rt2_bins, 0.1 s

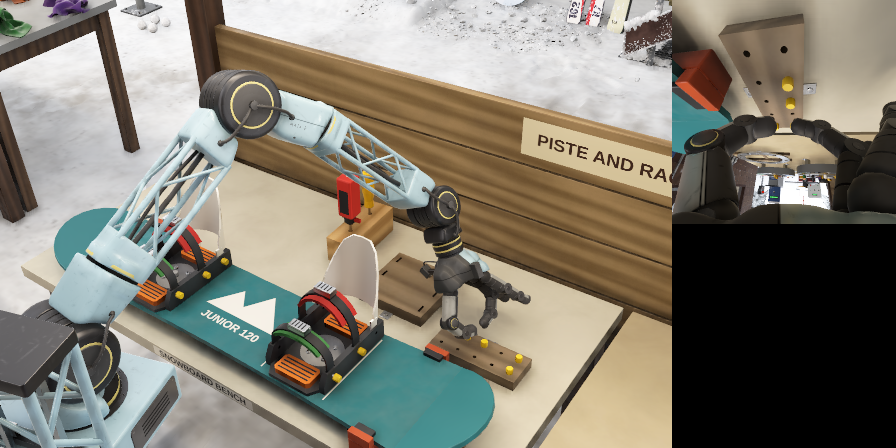R 588 -571 71, -24 -43 -87, 89 -45 -2, 17, tips 0 -21 158, 30 124 157, 0 19 160, -30 122 159. Base. Camera -651 -810 1239, 75 33 -58, 36 -93 -6

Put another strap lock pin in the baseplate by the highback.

0 130 127 126 124 130 127 228 128 128 128 128 128 128 128 128 128 128 128 128 128 128 128
